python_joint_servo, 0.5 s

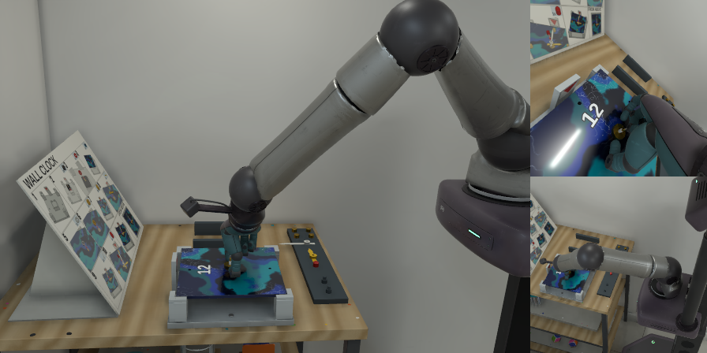R joints -31 62 -39 95 -6 32 99, 551 -90 894, 0 0 -100, 9 -100 0, 22, tips 17 21 107, 16 73 108, 7 44 74, -10 40 66, -21 39 59. Torso joints 775. Base. Camera 599 790 1352, -12 -95 -28, -99 11 4
arm.servo_j([-0.536, 1.081, -0.682, 1.659, -0.099, 0.560, 1.719])
arm.gripper.move(0.022)
arm.move_thumb(0.017, 0.021, 0.107)
arm.move_index(0.016, 0.073, 0.108)
arm.move_middle(0.007, 0.044, 0.074)
arm.move_ring(-0.010, 0.040, 0.066)
arm.move_little(-0.021, 0.039, 0.059)
torso.move(0.775)
base.move(0.000, 0.000, 0.000)

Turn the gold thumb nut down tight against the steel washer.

arm.servo_j([-0.267, 0.956, -0.605, 1.931, -0.840, -0.508, 1.090])
arm.gripper.move(0.023)
arm.move_thumb(0.016, 0.021, 0.107)
arm.move_index(0.017, 0.073, 0.108)
arm.move_middle(0.007, 0.044, 0.073)
arm.move_little(-0.021, 0.039, 0.060)
